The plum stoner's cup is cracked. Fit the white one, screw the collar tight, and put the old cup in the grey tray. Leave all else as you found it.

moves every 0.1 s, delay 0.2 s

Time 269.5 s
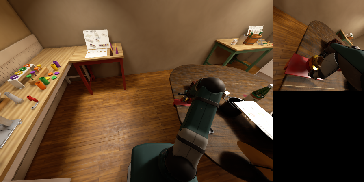C547 R627691395505600498546500589042t518510624i513589625m506545564e583573319

R485501489500501502500t498500500i502492502m500500506
R487501487i501488502
R490501485i499485502
R495501483i498484502m500500501
R501501482500502501500i496486501m500500501
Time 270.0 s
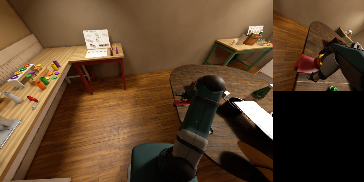C547 R619691391501600501550499587053t515504624i518600624m506544573e580568318

R506501482500503501500i495490500
R510500484500504501500
R513500488500504501500i496502500
R515500491500504501500i497505500
R516500495500504501500i498508500
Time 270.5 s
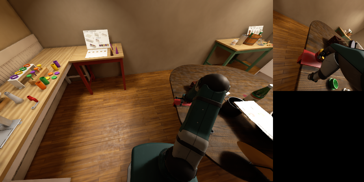C547 R617691384501600500551499586043t515504624i516580626m506544574e580565315

R517500499500503501500i499510499
R517500504500503500500i499513499
R517500509i500516499
R514500514i500519499
R510500518i501522498
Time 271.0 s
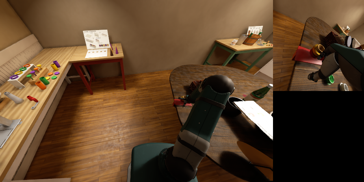C547 R624691381500600500556500583041t515504624i514577626m506544574e583566314

R502500521500499500500i502522497
R497499519500498500500i503512498
R494499516500497500500i505503500
R492499514500497500500i504497501
R489499511500497500500i504493502
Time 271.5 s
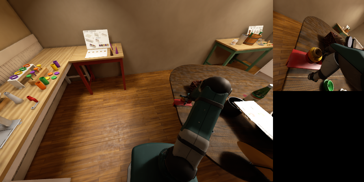C547 R629691388500600500556500583053t515504624i513602623m506544574e585570316

R487499508i502491502
R485499504501498500500i501489502
R483499500500498500500i500486503
R484499495500498500500i500485503
R486500490i499483502
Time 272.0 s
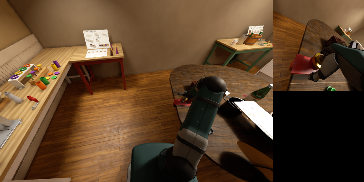C547 R624691393500600500553500585053t515504624i517602623m506544574e582570318

R490500486i499482502
R494500484i498483501
R500500482i497488500
R505500483500503501500i497494500
R508500485500504501500i496499500
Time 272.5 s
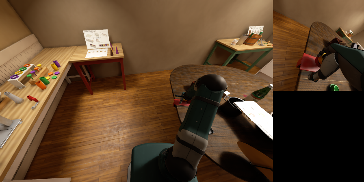C547 R617690389501600500550500587045t515504624i519586626m506544574e580567317

R510500488i496503500
R513499491500503500500i496506500
R515499494500504500500i496509499
R517500498500504501500i497511499
R517500503i498513499
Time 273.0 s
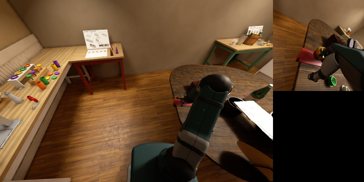C547 R620690382501600500553500585042t515504624i515578626m506544574e581565314

R516499508501502500500i499516499
R514499512i500518499
R508499512i500521498
Ri501521497
R497499506500499500500i503513498
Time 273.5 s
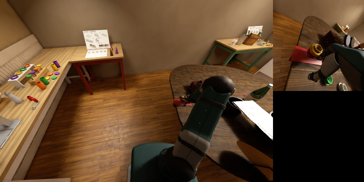C547 R627690382500600500557500582042t515504624i513580626m506544574e584567314

Ri505505499
R497499502i506500501
R498499502i506496502
R497499503i506492503
R498500508i506490503
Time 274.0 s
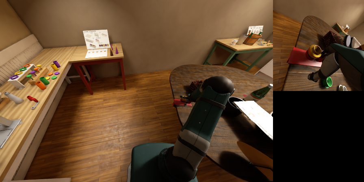C547 R628690383500600500557500582054t515504624i512602622m506544574e584567314

R499500514i506489502
R496499518500497500500i506489502
R492500518i506489502
R487500515500496500500i506489502
R484500512500496500500i505487502
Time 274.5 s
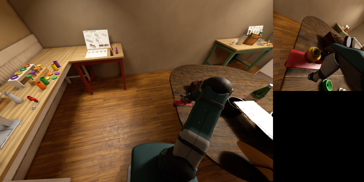C547 R630690388500600500557500582051t515504624i514596624m506544574e585569315

R482500508500496500500i503484502
R480500503500497500500i502482502
R481500498500497500500i501480501
R483500493i499479501
R487500488i497481500
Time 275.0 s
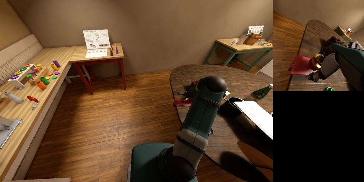C547 R624690393500600500552500585051t515504624i520598625m506544574e582570318

R491500485i496485500
R496500484i496493500
R500500484i496499500
R503499484500503501500i497504500
R506499486500503501500i497507500
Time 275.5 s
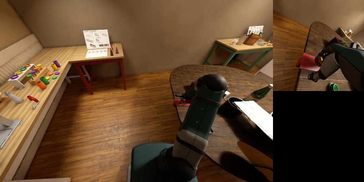C547 R617690388501600500550500587041t515504624i519576626m506544574e580566316

R510500489500503500500i496509500
R514500491500504500500i495510500
R517500495i496512499
R518499501500503500500i497514499
R517499506500503500500i498516498
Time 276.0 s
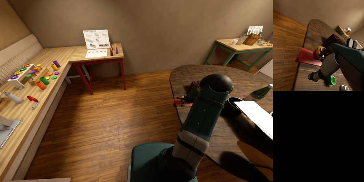C547 R620690381500600500553500585042t515504624i515579626m506544574e581564314

R516500511i499519498
R512500516i500521498
R507500520i501520497
R500500520500499500500i503511498
R497499518500498500500i504502500
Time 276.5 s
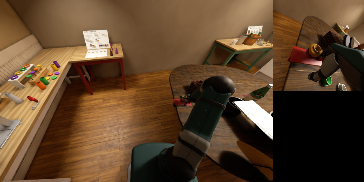C547 R628690383500600500557500582048t515504624i512591625m506544574e584567314

R500499518i504496502
R503499518t500506500i502494502
R501498517500498500500t500501500i501491502
R498498514t500507500i500486502m500500499
R498498508t500504500i500486501m500499500
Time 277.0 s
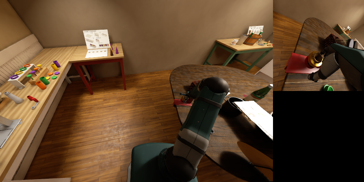C547 R629690392500600500555501583051t515505624i515600624m506544574e585571317

R499498504i499487500
Rt500503500i500491500m500500501
Rt500503500i500495500
R500500500t501504500i501496500m500500499
Rt501512499i501489499m500500497
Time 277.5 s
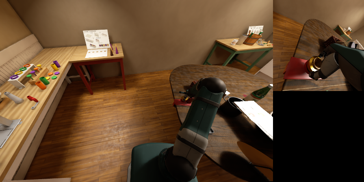C547 R629689397500600500554501584037t515510624i515582625m506543574e584573319

R500499500t502519498i502482498
R500492500t501518498m500500497
R500483500t501520497i502480497m500500497
R500473498m500500497
R500468494m500500497
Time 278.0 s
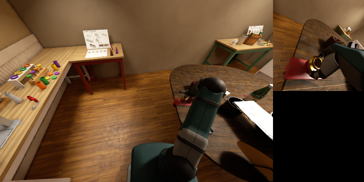C547 R629688396500600500554500584035t515512624i516581625m506543572e584572318

R500469479500502500500m500500497
R501477461500504500500
R502492452500505500500m500500497
R502509451500506500500
R503526456500506500500m500500497
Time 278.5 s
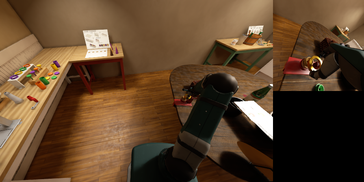C547 R629674388500600500556500583034t515513624i516581625m506544567e580560309

R502537463499505500500
R502546475
R502550486499502500500t502519497m500501499
R501547493
R500541497
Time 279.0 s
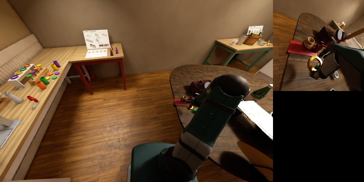C547 R630688367500600500563500578034t515513624i516581625m506544563e585560307

R500528499
R500516500t501514498i500485498
R500507500t500505500i500495500
R500503500t500499500i500501500
Rt500497500i501503500
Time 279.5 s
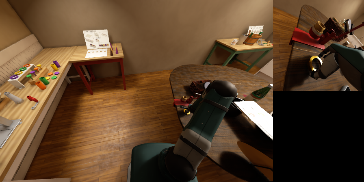C547 R630707365500600500564500577035t515512624i516581625m506544563e592573313

Rt500496500i500505500
Rt500492500i500508500m500499505
Rt500494500m500498507
Rt500497500i499503500m500498508
R500498500m500500506
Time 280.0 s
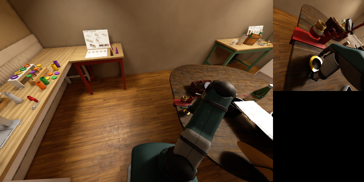C547 R630708365500600500564500577045t515506624i515588626m506544565e592574314

R500490500i500499500m500501504
R500478500m500501503
R500464500
R500454501501501500500
R500451505503504502500
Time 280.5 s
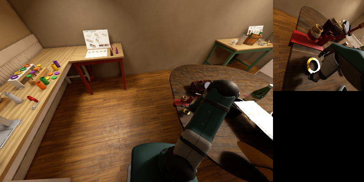C547 R630703365500600500564500577047t515504624i515589626m506543573e591570312

R500456510506507503500t500505500i500496500
R500470515509510505500
R500483518511512506500t500505500i500496500
R500491519512513506500t500504500i500496500
R500495518513513506500t500501500i500499500
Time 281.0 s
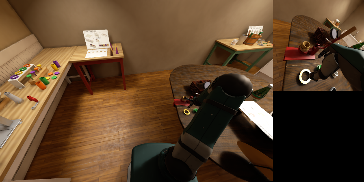C547 R630680371495599511573496568041t515508624i515586626m506543574e583556304

R500499518513512507500t500506500i500494500m500500499
R500500518512511507500t500502500i500497500m500501500
R500500518513511507500t501508500i501491500m500500498
R499501518513511507500t501499500i500501500m500500501
R499501518513511508500t500499500
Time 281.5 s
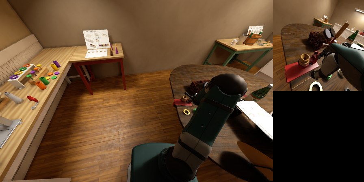C547 R630678381489593536587492548034t515513624i515580626m506544574e583559306

R500501518513511508500
R500503517513510508500
R499507517513509508500
R499513513510507506500
R500519508506504504500t500506500i500494500
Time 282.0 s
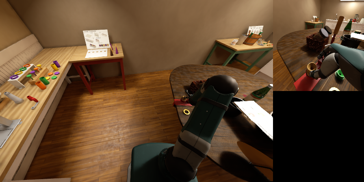C547 R629678392485579559596497529034t515513624i515581626m506543574e584564312

R501520504503502502500t500512500i500488500
R500517501i500488500
R500510499t500504499i500496499m500500499
R500504499t501508498i501492498m500500497
Rt500514497i501486497
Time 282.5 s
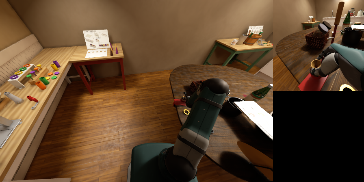C547 R629687396484573566597500523022t515521625i515572626m506543574e586573317

Rt500515497i501485497m500500497
Rt500515497m500500497
R500501500t500516497i502485497m500500497
R500500500m500500497
R500493500m500500497
R501484499
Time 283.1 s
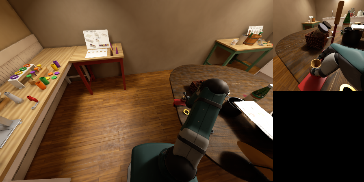C547 R629687395484573566597500523020t516522624i515571625m506544569e587573317

R503474491500501500500t501515497m500500497
R505470481500503500500
R509477467500505500500m500500497
R512488455500507500500
R513494449500508500500
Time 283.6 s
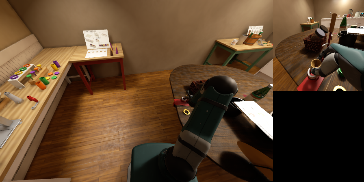C547 R631676390486573567598500520020t515523624i516572626m506544565e585565312

R514496448500509500500m500501499
R514500448500509500500
R514504448500509500500
R515509449500510500500
R515512449500510500500
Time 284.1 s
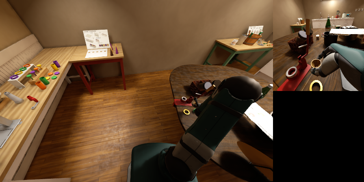C547 R638674362497573568600500504020t515523624i516572626m506545563e587557300

R514516449500510500500
R513519450500510500500
R513520452500511500500
R513519455500510500500
R510515464499508500500
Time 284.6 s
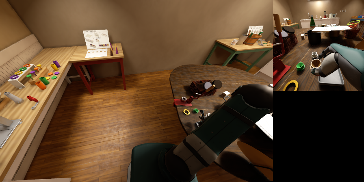C547 R645682336510573568599500485020t515523624i516572626m506545563e596559293

R508511475499506500500
R504506486
hold
hold
hold
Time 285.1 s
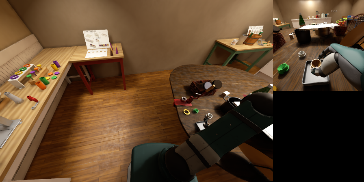C547 R649688322517573566597500475020t515523624i516572626m506545563e604564288

R506507503
R511515507
R510525508
R507530505
R504525502
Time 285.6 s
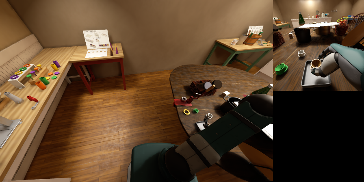C547 R652692324517573566597500475020t515523624i516572626m506545563e606567289

R502516500t502511498i501488498
R500508500500500500500t500504499i500496499
R500503500t500499500i500501500
R500501499t499497500i500503500
Rt500495500i501505500
